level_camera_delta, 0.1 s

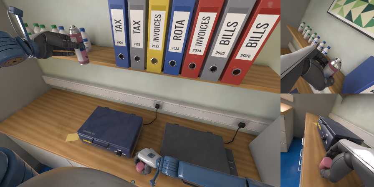R 1 890 319, -26 96 -4, -60 -13 79, 43, tips 22 32 176, 30 97 179, 6 97 178, -17 90 173, -39 93 155. L -307 189 621, 74 31 60, 63 1 -78, 45, tips 21 -27 177, 29 -92 178, 6 -94 177, -18 -92 172, -39 -90 155. Head 24 39. Camera 923, 0 63 77, 100 0 0

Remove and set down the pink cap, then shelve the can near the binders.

R500500499500500500485t502532491i499478494m501488496l500500500 L501499503500500500485t500462490i499520494m500510497r501507498
